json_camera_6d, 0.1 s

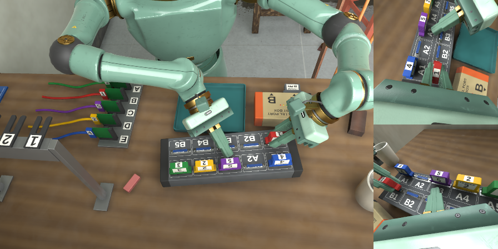R 98 66 743, 50 86 6, -84 50 -21, 0. L 210 34 732, -53 47 70, -4 -84 54, 14. Camera 724, -11 -54 -83
{"right": {"position": [0.098, 0.066, 0.743], "rotation": [0.210, -0.057, -0.976, -0.840, 0.500, -0.210], "gripper": 0.000}, "left": {"position": [0.210, 0.034, 0.732], "rotation": [-0.848, -0.258, -0.464, -0.039, -0.842, 0.539], "gripper": 0.014}}

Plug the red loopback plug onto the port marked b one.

{"right": {"position": [0.099, 0.072, 0.750], "rotation": [0.218, -0.039, -0.975, -0.841, 0.500, -0.208], "gripper": 0.000}, "left": {"position": [0.209, 0.035, 0.733], "rotation": [-0.903, -0.209, -0.374, -0.030, -0.839, 0.543], "gripper": 0.000}}
